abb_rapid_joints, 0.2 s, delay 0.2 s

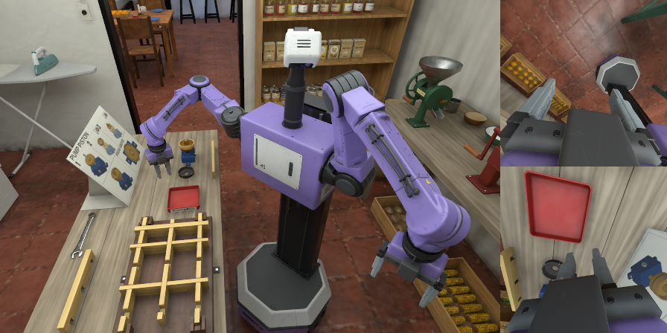R joints 70 112 109 133 -53 -103 -16, 319 -424 122, -1 0 -100, 94 -33 -1, 30. L joints 168 -14 -55 116 43 -82 -37, 317 477 297, 0 0 -100, 0 -100 0, 94. Torso joints 705. Base. Camera 792 465 898, -59 -52 -62, -66 75 0
T_ROB_R: MoveAbsJ [70.3,111.5,108.6,133.3,-52.6,-103.2,-15.7], vmax, fine, tool0;
T_ROB_R: g_MoveTo 30.5;
T_ROB_L: MoveAbsJ [168.1,-14.0,-54.5,115.9,42.7,-82.3,-37.0], vmax, fine, tool0;
T_ROB_L: g_MoveTo 94.0;
Set_torso [705.4];
Set_base [0.0,0.0,0.0];

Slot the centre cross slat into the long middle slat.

T_ROB_R: MoveAbsJ [70.4,111.8,108.6,133.4,-52.5,-103.3,-15.8], vmax, fine, tool0;
T_ROB_L: MoveAbsJ [167.9,-13.9,-54.3,115.7,42.8,-82.3,-36.8], vmax, fine, tool0;
Set_base [-57.2,4.9,-10.2];
